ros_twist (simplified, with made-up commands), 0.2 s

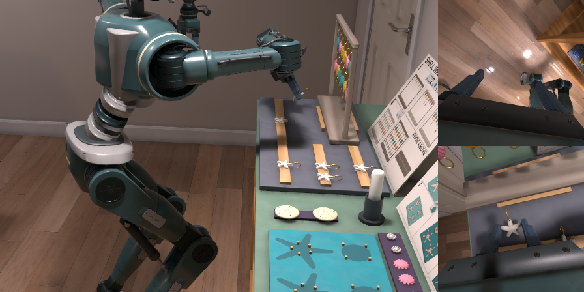R 557 -58 84, 48 -22 -85, -46 -89 -2, 43. L 362 431 130, 0 0 -100, 0 -100 0, 110. Base. Camera -469 -1621 722, 39 82 -41, 91 -42 2

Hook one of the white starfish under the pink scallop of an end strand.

right_twist: {linear: {x: 0.089, y: 0.028, z: 0.012}, angular: {x: -0.34, y: -0.62, z: -0.03}}
right_gripper: {position: 0.035}
left_twist: {linear: {x: 0.000, y: 0.000, z: 0.000}, angular: {x: 0.00, y: 0.00, z: 0.00}}
left_gripper: {position: 0.110}
cmd_vel: {linear: {x: 0.000, y: 0.000}, angular: {z: 0.00}}
